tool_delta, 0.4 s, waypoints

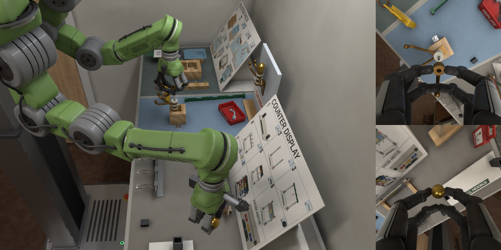R 51 698 399, 0 100 0, -53 0 -85, 21, tips 18 -18 146, 18 19 146, -18 6 142, -18 -6 142. L -64 722 948, -1 100 -3, 87 -1 -50, 16, tips 18 17 130, 18 -16 130, -18 -6 127, -18 5 127. Base. Camera 887, 0 69 73, 100 0 0

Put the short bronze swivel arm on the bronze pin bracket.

R500501500500500500485t500518493i500476489m500491495r500509495 L504499520502482500486t500492496i500513493m500506497r500494496 B500500500
